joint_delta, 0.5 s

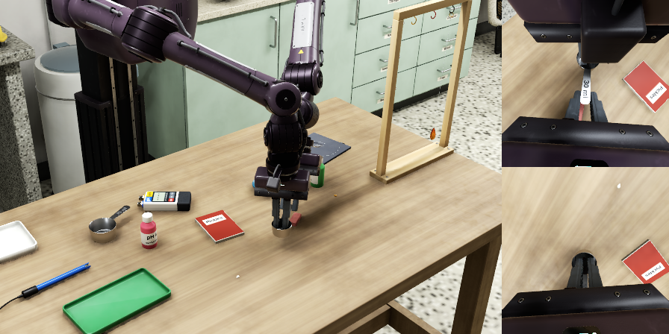R joints 92 9 -125 53 -61 21 18, 613 -128 66, 0 0 -100, -85 -52 0, 8. L joints 92 10 -127 74 -24 7 98, 582 -60 61, 22 -45 -86, -90 -43 0, 16. Torso joints 767. Base. Camera 1375 -1123 922, -56 66 -50, 76 65 1

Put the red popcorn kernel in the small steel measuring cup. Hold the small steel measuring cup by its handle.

R540594493555491503334514 L492508514491481465551493 T499 B500500500
